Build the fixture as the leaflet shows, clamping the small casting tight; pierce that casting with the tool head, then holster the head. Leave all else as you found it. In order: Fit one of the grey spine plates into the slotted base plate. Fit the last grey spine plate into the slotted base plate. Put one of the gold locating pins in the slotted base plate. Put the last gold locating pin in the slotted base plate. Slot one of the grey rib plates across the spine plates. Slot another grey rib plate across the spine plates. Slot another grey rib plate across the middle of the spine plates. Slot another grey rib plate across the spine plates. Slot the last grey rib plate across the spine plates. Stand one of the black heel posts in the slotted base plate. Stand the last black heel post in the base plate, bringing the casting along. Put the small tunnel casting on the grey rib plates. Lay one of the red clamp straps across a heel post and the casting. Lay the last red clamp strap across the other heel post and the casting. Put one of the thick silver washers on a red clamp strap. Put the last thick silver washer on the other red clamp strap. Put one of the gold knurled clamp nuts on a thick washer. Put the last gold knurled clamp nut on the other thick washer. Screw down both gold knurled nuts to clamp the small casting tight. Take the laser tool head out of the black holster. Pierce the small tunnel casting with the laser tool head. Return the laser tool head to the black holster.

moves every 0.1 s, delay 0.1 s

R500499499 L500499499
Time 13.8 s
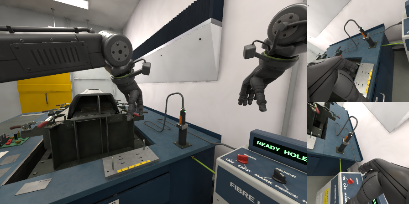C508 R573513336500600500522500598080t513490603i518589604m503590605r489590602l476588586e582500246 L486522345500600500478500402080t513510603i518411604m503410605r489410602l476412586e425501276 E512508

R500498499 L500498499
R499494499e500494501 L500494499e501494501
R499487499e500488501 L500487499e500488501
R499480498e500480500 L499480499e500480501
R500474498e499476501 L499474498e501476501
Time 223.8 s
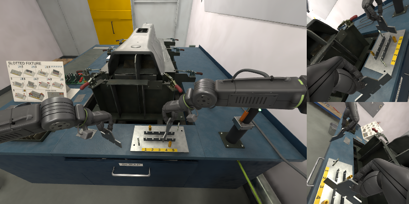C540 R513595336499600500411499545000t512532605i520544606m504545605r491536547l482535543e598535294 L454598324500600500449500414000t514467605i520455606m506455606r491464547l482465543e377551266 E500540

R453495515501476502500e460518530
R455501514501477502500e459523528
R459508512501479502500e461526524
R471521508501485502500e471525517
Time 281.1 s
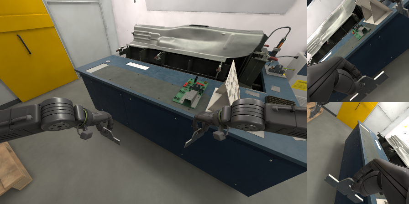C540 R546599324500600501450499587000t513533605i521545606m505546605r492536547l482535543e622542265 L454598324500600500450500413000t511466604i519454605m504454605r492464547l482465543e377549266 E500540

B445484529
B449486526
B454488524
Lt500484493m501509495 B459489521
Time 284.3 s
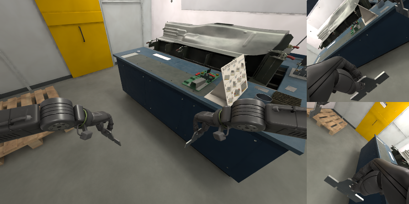C540 R547599323500600501450500587000t513533605i521545606m505546605r492536547l482535543e623542264 L454598324500600500450500413000t512467605i519454605m505454605r492464547l482465543e377549265 E500540

B447462524
B445460525
B444459526
B442458526
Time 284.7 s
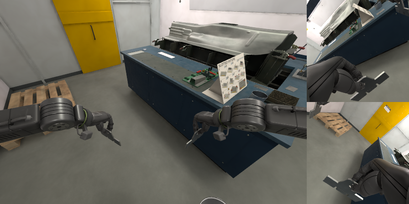C540 R547598323500600501450499587000t513533605i521544606m505546605r492536547l482535543e623542265 L454598324500600500450500413000t512467605i519454605m505454605r492464547l482465543e377549266 E500540

B441457527
B440456527
B440456527
B439456528
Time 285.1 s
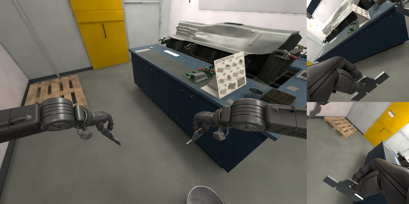C540 R547599323500600501450499587000t513533605i521544606m505546605r492536547l482535543e623542265 L454598324500600500450500413000t512467605i519454605m505454605r492464547l482465543e377549266 E500540

B439456528
B440456527
B441456527
Lt502483493i499507498 B442457527
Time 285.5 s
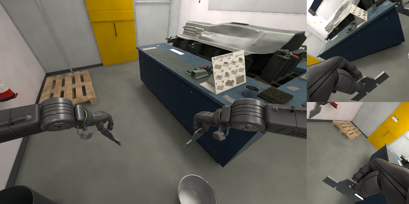C540 R547598324500600501450499587000t513533605i521544606m505546605r492536547l482535543e623542265 L454598324500600500450500413000t512467605i519454605m505454605r492464547l482465543e377549266 E500540

B443458526
B444460525
Rt504519492 B446461525
B449463524
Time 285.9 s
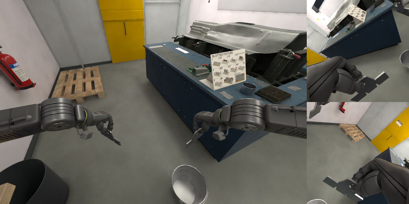C540 R546599324500600501450499587000t513533605i521544606m505546605r492536547l482535543e622542265 L454598324500600500450500413000t512467605i520454606m505454605r492464547l482465543e377549266 E500540

B451465522
B454467520
B457469519
B460472518
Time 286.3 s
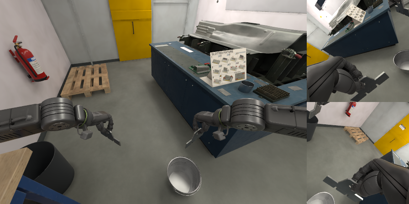C540 R546599324500600501450499587000t513533605i521544606m505546605r492536547l482535543e622542265 L454598324500600500450500413000t512467605i520454606m505454605r492464547l482465543e377549266 E500540

B464474517
B468477515
B471480513
B475482511
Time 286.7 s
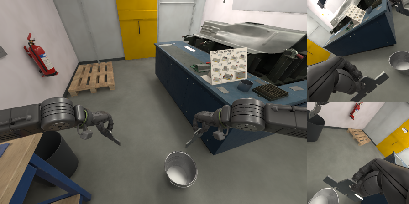C540 R546599324500600501450499587000t513533605i521544606m505546605r492536547l482535543e622542265 L453598324500600500450500413000t512467605i520454606m505454605r492464547l482465543e377549266 E500540

B480485509
B484489507
B488492505
B492495504
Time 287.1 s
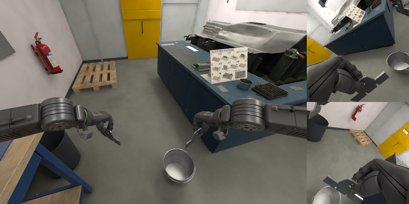C540 R546599324500600501450499587000t513533605i521544606m505546605r492536547l482535543e622542265 L453598324500600500450500413000t512467605i520454606m505454605r492464547l482465543e377549266 E500540

hold
hold
hold
hold
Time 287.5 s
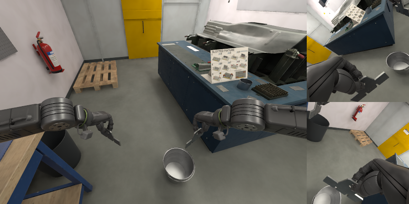C540 R546599324500600500450500587000t513533605i521544606m505546605r492536547l482535543e622542265 L454598324500600500450500413000t512467605i520454606m505454605r492464547l482465543e377549266 E500540

hold
hold
Rt504520492i496489495
hold
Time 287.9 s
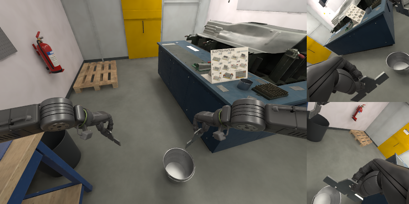C540 R546599323500600501450499587000t513533605i521544606m505546605r492536547l482535543e622542265 L454598324500600500450500413000t512467605i520454606m505454605r492464547l482465543e377549266 E500540

hold
B500499500
B501496500
B502491501
B502485501
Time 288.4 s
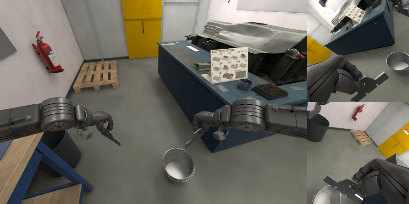C540 R547598324500600501450499587000t513533605i521544606m505546605r492536547l482535543e624542265 L454598324500600500450500413000t512467605i520454606m505454605r492464547l482465543e378549266 E500540

B503480502
B504475502
B505471502
B506466502
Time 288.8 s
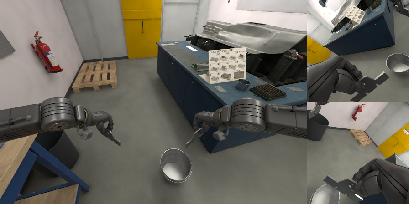C540 R547599323500600501450499587000t513533605i521544606m505546605r492536547l482535543e624542265 L454598324500600500450500413000t512467605i520454606m505454605r492464547l482465543e379549266 E500540

B507462503
B508458504
B509454504
B509449504
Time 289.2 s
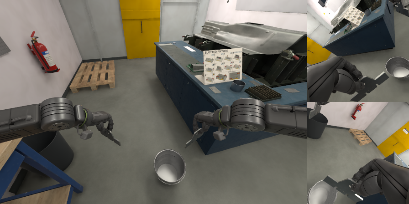C540 R547599324500600501450499587000t513533605i521544606m505546605r492536547l482535543e625542266 L454598324500600500450500413000t512467605i520454606m505454605r492464547l482465543e380549266 E500540

B509446504
B510443504
B511440504
B511436505
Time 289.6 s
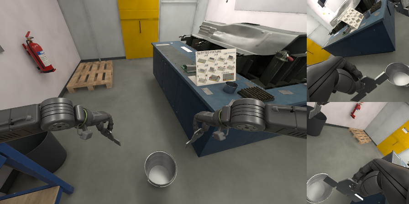C540 R547598324500600501450499587000t513533605i521544606m505546605r492536547l482535543e626542266 L454598324500600500450500413000t512467605i520454606m505454605r492464547l482465543e380549266 E500540

B512434505
B512432505
B513430505
B513428506
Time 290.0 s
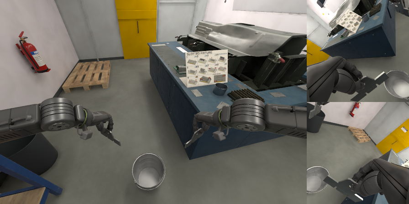C540 R547599323500600501450499587000t513533605i521544606m505546605r492536547l482535543e626542266 L454598324500600500450500413000t512467605i520454606m505454605r492464547l482465543e381549266 E500540

B513427506
B513427506
B513426506
B513426506
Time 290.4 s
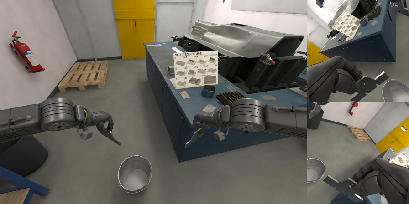C540 R546599323500600501450499587000t513533605i521544606m505546605r492536547l482535543e626542266 L454598324500600500450500413000t512467605i520454606m505454605r492464547l482465543e381549266 E500540

B514426505
B514426505
B513427506
B513428506
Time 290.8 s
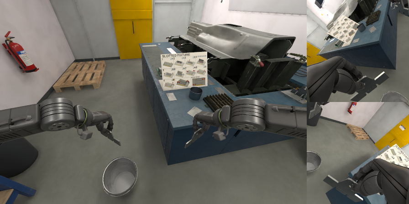C540 R546599323500600501450499587000t513533605i521544606m505546605r492536547l482535543e626542266 L454598324500600500450500413000t512467605i520454606m505454605r492464547l482465543e381549266 E500540

B513430505
B512431505
B511434505
B511436505
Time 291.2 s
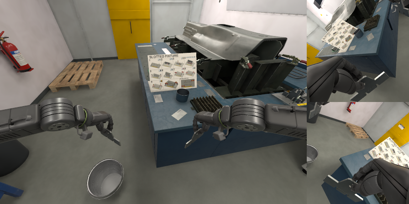C540 R546599323500600501450499587000t513533605i521544606m505546605r492536547l482535543e622542265 L454598324500600500450500413000t512467605i520454606m505454605r492464547l482465543e377549265 E500540

B511439505
B511442505
B510445504
B509449504
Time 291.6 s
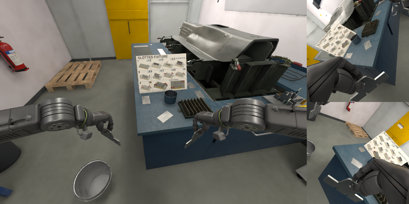C540 R546599323500600501450499587000t513533605i521544606m505546605r492536547l482535543e625542265 L453598324500600500450500413000t512467605i520454606m505454605r492464547l482465543e379549266 E500540

B508453504
B508457503
B507460503
B506465503
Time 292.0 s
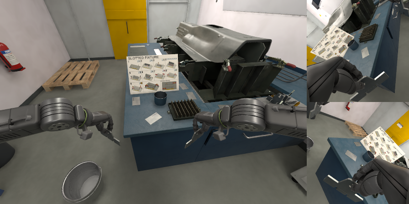C540 R546599323500600501450499587000t513533605i521544606m505546605r492536547l482535543e624542265 L453598324500600500450500413000t512467605i520454606m505454605r492464547l482465543e378549266 E500540

B505470502
B505475502
B504479502
B503484501
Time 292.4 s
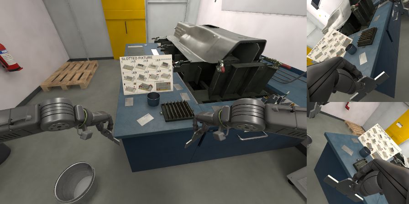C540 R546599323500600501450499587000t513533605i521544606m505546605r492536547l482535543e623542265 L453598324500600500450500413000t512467605i520454606m505454605r492464547l482465543e377549266 E500540

B502489500
B501494500
hold
B500496501
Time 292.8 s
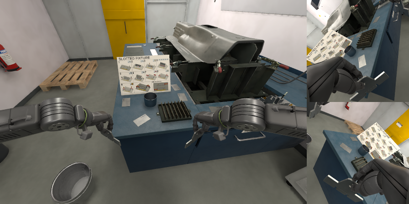C540 R546599323500600501450499587000t513533605i521544606m505546605r492536547l482535543e622542265 L453598324500600500450500413000t512467605i520454606m505454605r492464547l482465543e376549265 E500540

B501491501
B503486501
B504481501
B504475502
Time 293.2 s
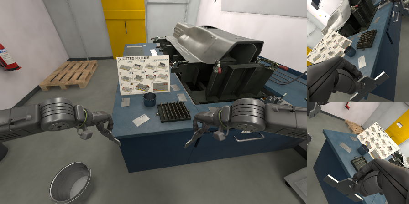C540 R547598324500600501450499587000t513533605i521544606m505546605r492536547l482535543e624542265 L454598324500600500450500413000t512467605i520454606m505454605r492464547l482465543e379549266 E500540

B504471503
B505467503
Lt503484493i499508496m499509495 B506462503
B507458503
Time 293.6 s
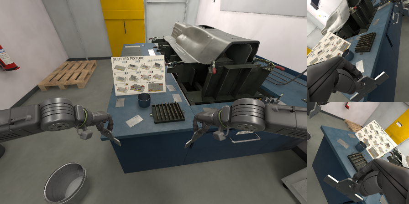C540 R547598324500600501450499587000t513533605i521544606m505546605r492536547l482535543e625542266 L454598324500600500450500413000t512467605i520454606m505454605r492464547l482465543e380549266 E500540

B508454504
B509450504
Li498506497m500508496 B509446504
B510443504
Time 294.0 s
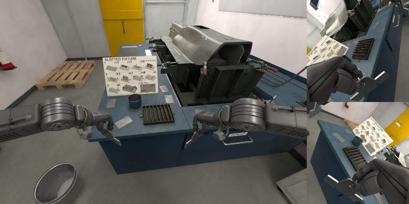C540 R547599323500600501450499587000t513533605i521544606m505546605r492536547l482535543e626542266 L454598324500600500450500413000t512467604i521455605m505454605r492464547l482465543e380549266 E500540

B510440505
B510437505
B511435505
B512433505
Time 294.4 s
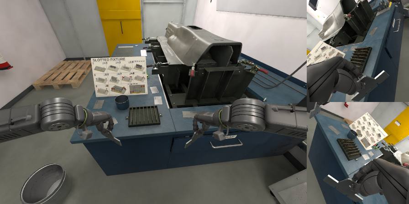C540 R547599323500600501450499587000t513533605i521544606m505546605r492536547l482535543e626542266 L454598324500600500450500413000t513467604i521454605m506454605r492464547l482465543e381549266 E500540

B512430506
Li498507498m499509496 B512428506
B512427506
B512427505
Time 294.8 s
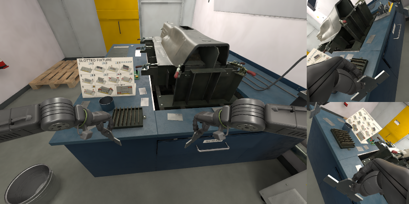C540 R547599323500600501450499587000t513533605i521544606m505546605r492536547l482535543e623542265 L454598324500600500450500413000t513466604i521454605m506454605r492464547l482465543e377549266 E500540

B513426506
B513425506
B513425506
B512426506
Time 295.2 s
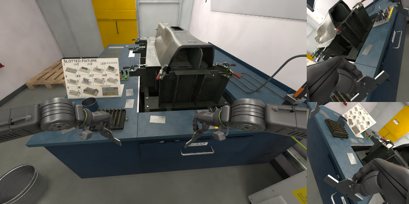C540 R547599324500600501450499587000t513533605i521544606m505546605r492536547l482535543e623542265 L454598324500600500450500413000t513467604i520454605m505454605r492464547l482465543e377549266 E500540

B512427506
B512428505
B512429505
B512430506
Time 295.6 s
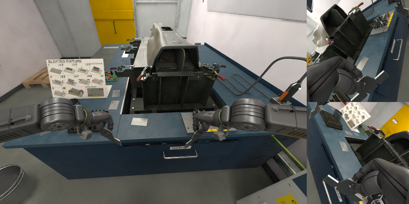C540 R546599323500600501450499587000t513533605i521544606m505546605r492536547l482535543e626542266 L454598324500600500450500413000t513467604i520454605m505454605r492464547l482465543e380549266 E500540

B512432506
B511435505
B510437505
B510440505
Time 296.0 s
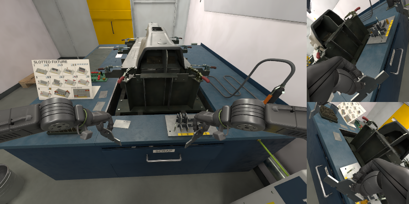C540 R546599323500600501450499587000t513533605i521544606m505546605r492536547l482535543e625542265 L453598324500600500450500413000t513467604i520454605m505454605r492464547l482465543e380549266 E500540

Rt505520492i496488495m499491495 B510443504
B509447504
B508451504
B508454504
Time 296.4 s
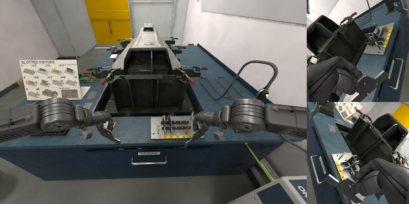C540 R546599323500600501450499587000t513533605i520545606m504546605r492536547l482535543e624542265 L453598324500600500450500413000t513467604i520454605m505454605r492464547l482465543e379549266 E500540

B507458503
B506463503
Lt501484494i498508497m499509495 B505467503
Rt503519492 B505471502
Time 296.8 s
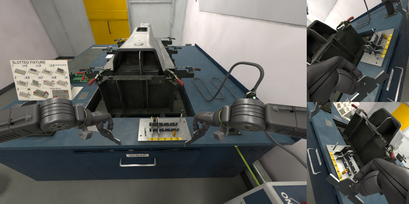C540 R546599323500600501450499587000t513533605i520545606m504545605r492536547l482535543e622542265 L453598324500600500450500413000t513467604i520454605m505454605r492464547l482465543e376549265 E500540

B504476502
B503481501
B502486501
B502491501
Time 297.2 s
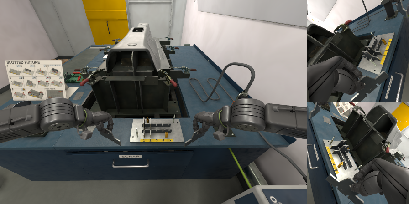C540 R546599323500600501450499587000t513533605i519545606m504545605r492536547l482535543e622542265 L453598324500600500450500413000t512467605i520454605m505454605r492464547l482465543e377549265 E500540

hold
hold
hold
hold
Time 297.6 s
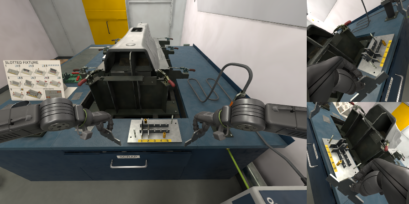C540 R546599323500600501450499587000t513533605i519545606m504545605r492536547l482535543e622542265 L454598324500600500450500413000t512467605i520454605m505454605r492464547l482465543e377549265 E500540

hold
hold
R491498506500493500500
R480498513500487500500t502519492
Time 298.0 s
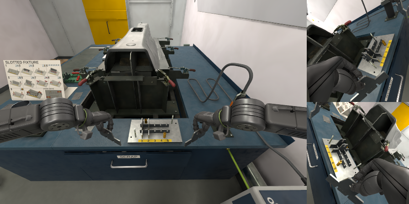C540 R546599324500600501450499587000t513533605i519545606m504545605r492536547l482535543e622542266 L454598324500600500450500413000t512467605i520454605m505454605r492464547l482465543e377549266 E500540

R472497520500481500500
R468497522500479501500
R467496523500477501500
R467497523501477501500
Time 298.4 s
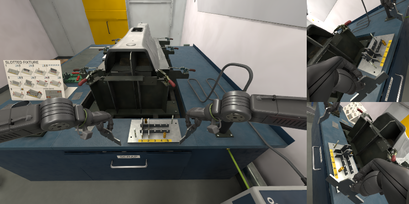C540 R537598330500600500432500574000t512533605i519545606m504545605r492536547l482535543e615538277 L454598324500600500450500413000t512467605i520454605m505454605r492464547l482465543e377549265 E500540

R467496524501477501500
R467497524501477501500
R467496524500477501500
R467497524500477501500e468508532
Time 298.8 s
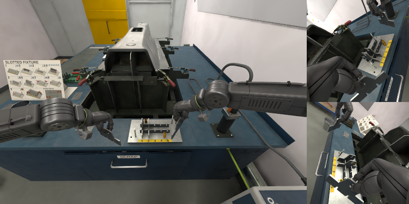C540 R526597339500600500415500553000t512533605i519545606m504545605r492536547l482535543e606538288 L454598324500600500450500413000t512467605i520454605m505454605r492464547l482465543e377549265 E500540

R467497523500477502500
R467497523501477502500
R467496523501477502500
R467498523501477501500
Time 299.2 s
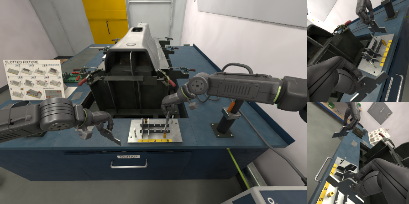C540 R515597347499600499404499527000t512533605i519545606m504545605r492536547l482535543e594543299 L454598324500600500450500413000t512467605i520454605m505454605r492464547l482465543e377549265 E500540

R469504521500478501500t502519492m501493496
R472513518500481501500
R481524512501487501500
R490533506501493501500e480521509
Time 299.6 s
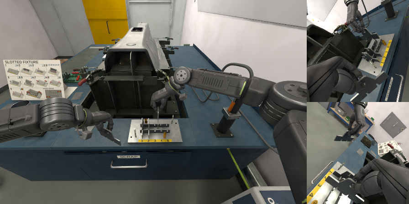C540 R505599355498600498400498503000t512533605i519545606m506546605r492536547l482535543e580550306 L454598324500600500450500413000t512467605i520454605m505454605r492464547l482465543e377549265 E500540

R498537501i498488495m499493497e491519504
R500535499 Lt500484494
R501523499501500500500
R501511499
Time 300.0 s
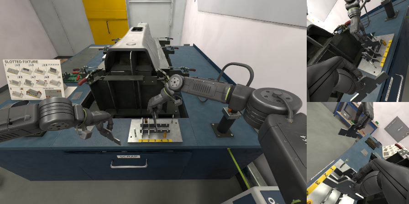C540 R503611356498600498400498499000t512533605i522543606m507547605r492536547l482535543e578556307 L454598324500600500450500413000t512467605i520454605m505454605r492464547l482465543e377549265 E500540

hold
hold
Rt504519492i495489495m498491495
hold
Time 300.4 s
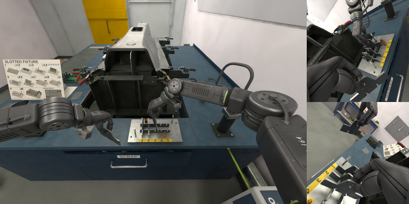C540 R503613356498600499400498498000t512533605i522543605m507547605r492536547l482535543e578556307 L454598324500600500450500413000t511467605i520454605m505454605r492464547l482465543e377549265 E500540

hold
Ri498489496
R502498498
hold
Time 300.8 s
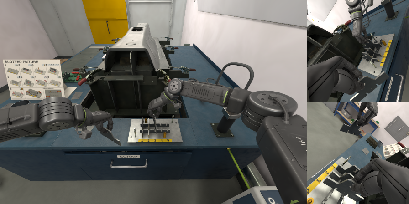C540 R503613356498600499400498499000t512533605i520544606m505546605r492536547l482535543e578556307 L454598324500600500450500413000t511467605i520454605m505454605r492464547l482465543e377549265 E500540

Rt504520492i496488495
hold
hold
R501499499500502500500i498489495
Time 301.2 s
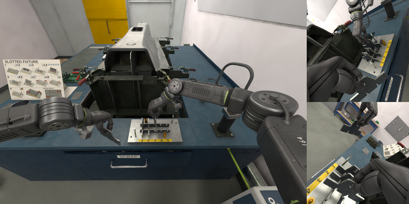C540 R503613356498600499400498498000t512533605i519544606m505546605r492536547l482535543e578556307 L454598324500600500450500413000t511467605i520454605m505454605r492464547l482465543e377549265 E500540

R501499499500504501500
R501499499500505501500
R501499499500506501500
R501499499500506500500
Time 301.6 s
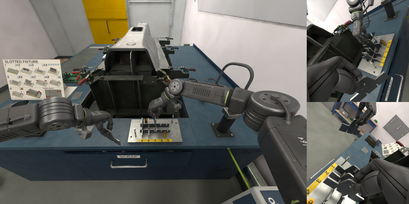C540 R503613356497600499400497503000t512533605i519544606m505546605r492536547l482535543e579556307 L454598324500600500450500413000t511467605i520454605m505454605r492464547l482465543e377549265 E500540

R501499499500506501500
R501499499500505501500
R501499498500505501500
R501499498499506501500
